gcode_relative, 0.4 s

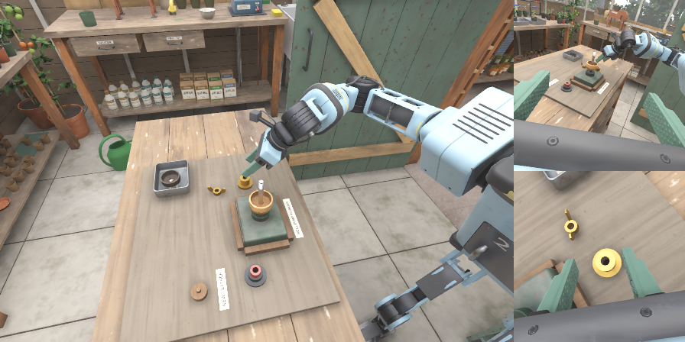R 466 -553 96, 51 -34 -79, -58 -81 -3, 52. L 413 92 293, 15 -99 -7, -99 -15 0, 110. Base. Camera 677 -74 604, -31 -63 -71, -90 44 1

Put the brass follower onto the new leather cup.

T1 G91 G1 X0.3 Y-1.4 Z-9.3 A0.0 B-0.1 C-1.4 S51.8
